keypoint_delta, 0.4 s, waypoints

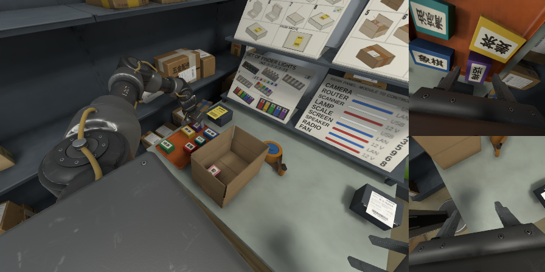R 379 461 68, -25 85 47, 88 0 48, 79. L -44 643 724, 20 94 27, -79 0 61, 71. Base. Head 49 46. Camera 696, 0 72 69, 100 0 0

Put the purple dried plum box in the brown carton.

R500500500 L500524500501500501501500501 B500500500
